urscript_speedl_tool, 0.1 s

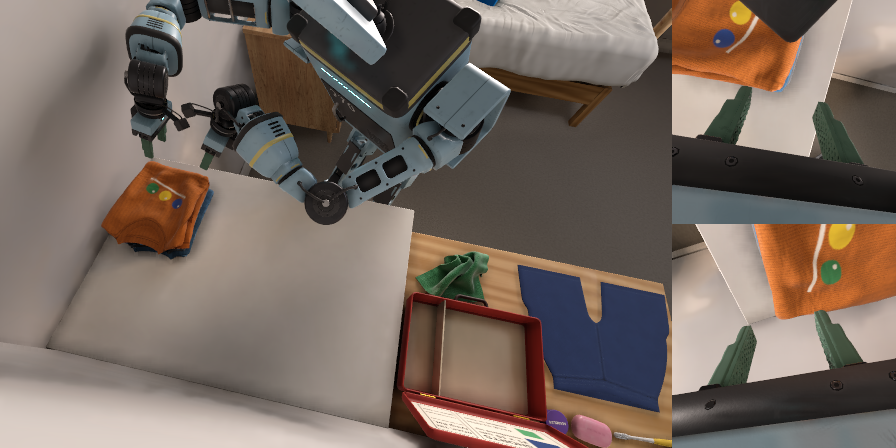R -454 745 591, -31 94 -12, -18 -18 -97, 60. L -305 749 563, -50 86 -9, 15 18 97, 62. Base. Camera 915, 4 90 44, 100 -5 0

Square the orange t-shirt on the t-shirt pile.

speedl(in_tool([0.014, 0.033, -0.007, 0.08, 0.05, 0.24]), a=5) # right
rq_move(117) # right
speedl(in_tool([-0.079, -0.026, -0.044, -0.02, -0.14, -0.11]), a=5) # left
rq_move(104) # left
set_base([0.000, 0.000, 0.00])
